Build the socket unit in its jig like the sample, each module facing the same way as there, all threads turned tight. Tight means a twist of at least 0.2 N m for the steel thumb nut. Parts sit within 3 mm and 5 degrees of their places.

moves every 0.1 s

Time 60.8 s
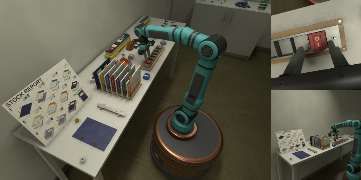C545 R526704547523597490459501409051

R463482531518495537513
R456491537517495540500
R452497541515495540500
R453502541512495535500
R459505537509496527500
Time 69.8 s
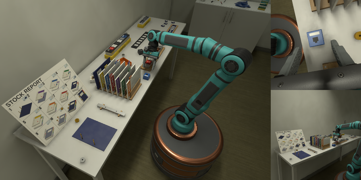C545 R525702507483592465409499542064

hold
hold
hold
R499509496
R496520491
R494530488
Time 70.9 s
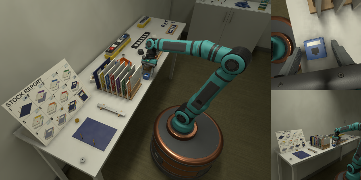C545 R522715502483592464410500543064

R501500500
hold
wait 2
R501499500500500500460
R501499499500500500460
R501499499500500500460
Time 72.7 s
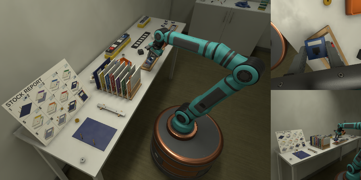C545 R530694525473595518434469569040

R524494576505539506500
R524497577499539506500
R524499578497538506500
R525500578496538507500
R525501577496538508500
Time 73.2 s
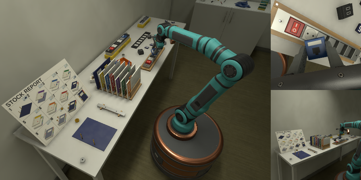C545 R538692552478593531477464590040

R525502575491536511500
R524503573487534513500
R524505572482530517500
R523509570481525519500
R521518563483518517500
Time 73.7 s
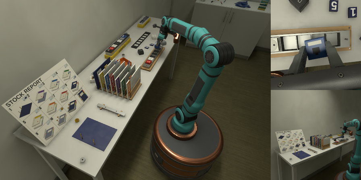C545 R549694585474594524532485594040

R518526553487512514500
R512527534
R507522516497503504500
R502514504
R501508500
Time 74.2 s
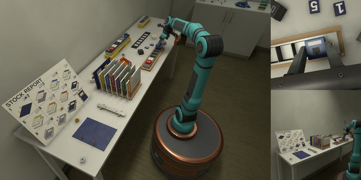C545 R554704600464592517542500591040

hold
hold
hold
hold
R500502498
R500504497
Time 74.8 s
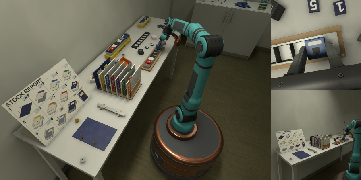C545 R554705600465592517542500591040

R500506497500500501500
R500506498
R501506498
R501505499
hold
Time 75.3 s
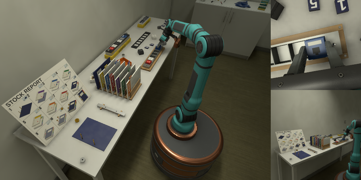C545 R554708599464592517542500591040

R500501499
hold
hold
hold
R501503498
R501507498
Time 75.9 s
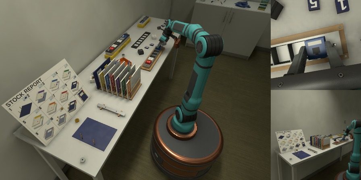C545 R554709599464592517543500591040

R501510498
R500511499
R500509499
R500507499
hold
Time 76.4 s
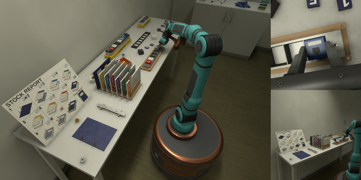C545 R554714599464592517542500591040

hold
hold
R501501498500500500511
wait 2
R501500499
R501493499
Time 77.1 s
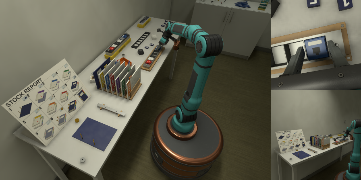C545 R554714599464592517542500591051

R501481500
R502471505502496495500
R504466513505487487500
R506471521507479478500
R508478528507473470500
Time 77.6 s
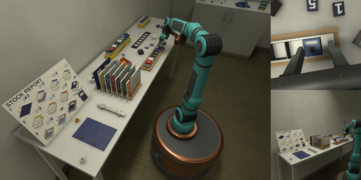C545 R555704603473595517531492595051

R509486531506471466513
R509492532503471463500
R509496532501471463500
R510499533498471463500
R510502533496472466500
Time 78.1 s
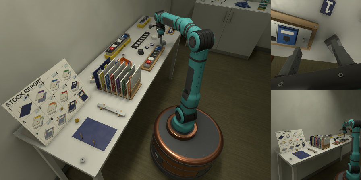C545 R559701616516597517483486598064

R510505534495475472500
R509505529495481480500
R506504520497489488500
R504502511
hold
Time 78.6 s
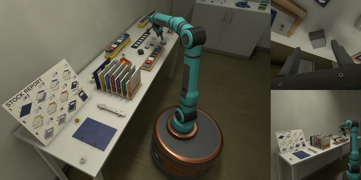C545 R562704627538591518457500590064

hold
hold
hold
R506502502
R512506505
R519513508
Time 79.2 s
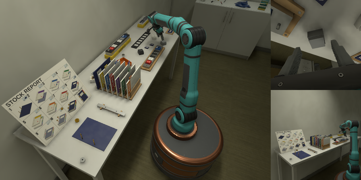C545 R563704628538591518457500590064

R522519510
R521522509
R518523508
R512518504
R507511502
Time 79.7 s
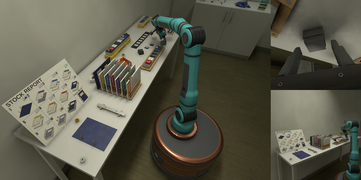C545 R571713632538591518457500590064

R503504500
hold
hold
hold
R501499499500500500460
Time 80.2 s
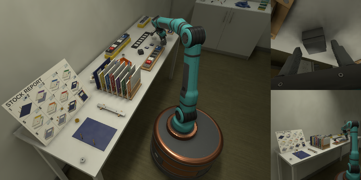C545 R572715632538591518457500590064

R501499499500500500460
R501499499500500500460
R500499499500500500460
R500496499
R500485498501499501500
R499471496502497503500
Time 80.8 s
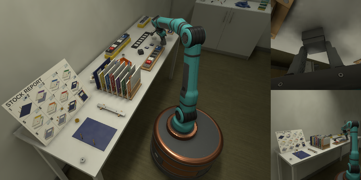C545 R572715632538591518457500590040

R495458487504491510500
R490453475507484517500
R482459460508476520500
R476471447508471519500
R471484438506469510500
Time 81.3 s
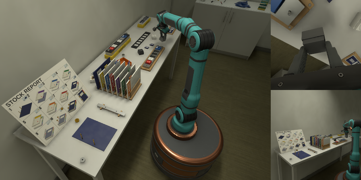C545 R568700624518594530442486580040

R469493433503470500500
R468498432500472489500
R469501435499475481500
R474507443499481481500
R479512454500487484500
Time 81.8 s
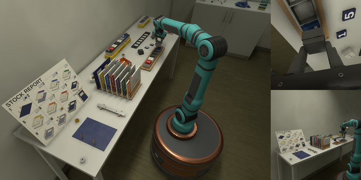C545 R553698596513592538412493548040

R487516470
R494517484
R498513494
R500508498
hold
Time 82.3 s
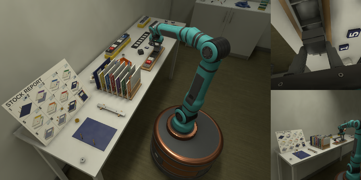C545 R550704589518591538410500543040

hold
hold
hold
R501502499
R501504499
R501506499
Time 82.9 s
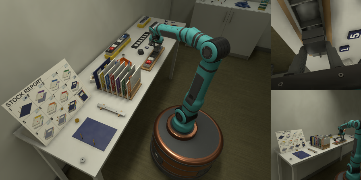C545 R550706589518591538410500543040

R501506499
R501506498
R500506498
hold
hold
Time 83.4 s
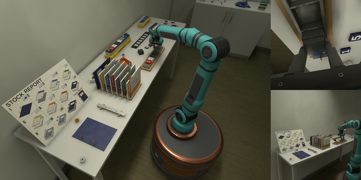C545 R550708589518591538410500543040

R500501499500500500500
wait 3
R500505498
R500510498
R500513498499500500500
R500513499
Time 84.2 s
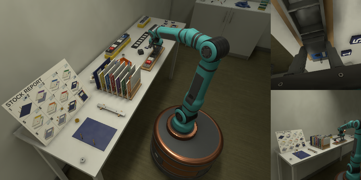C545 R550711589518590538410500543040

R501509498
R501507498
hold
hold
hold
R500500499500500500511
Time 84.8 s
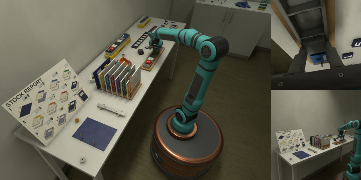C545 R550713589518591538410500543040

hold
hold
hold
R501492499
R500481499
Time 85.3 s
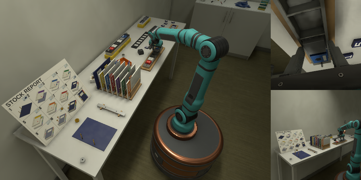C545 R550713589519591538410500543051

R494470497499495501500
R484466494498487502500
R470470491497476503500
R459477488497467504500
R451487486499461503500
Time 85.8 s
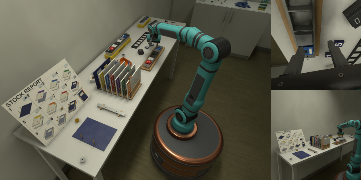C545 R540702586505592538401499517051

R447494485501458502500
R448500484502461500513
R452504486503468499500
R461505488503477499500
R473505492
